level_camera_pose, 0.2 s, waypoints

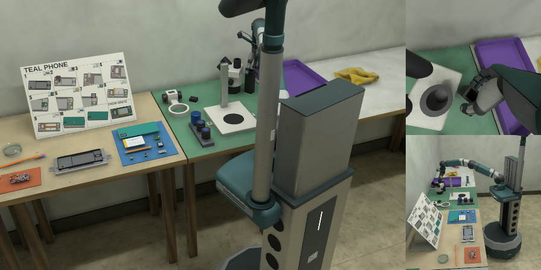R 210 847 1784, -36 87 -34, 49 49 72, 50, tips 15 14 124, 21 79 125, 4 79 125. Base. Camera 947, -1 56 83, 100 2 0
R552712696464587466549549572050t500500500i500500500m500500500 B500500500

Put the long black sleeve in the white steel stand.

R552712696464587466549549572042t500504500i500495500m500495500
